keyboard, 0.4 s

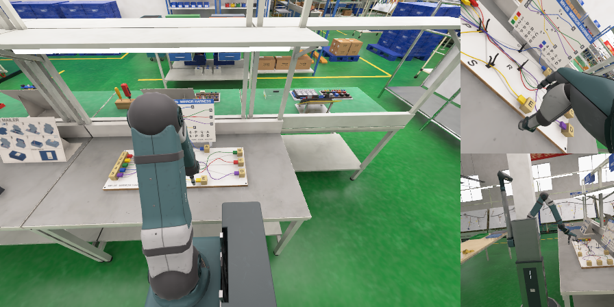R -190 727 550, 0 100 1, -11 -1 99, 56, tips 15 -2 124, 15 96 125, 7 43 74. Base. Head -92 46. Camera 1709, 0 72 70, 100 0 0

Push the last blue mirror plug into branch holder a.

> d2 r24 s70 k1 q1
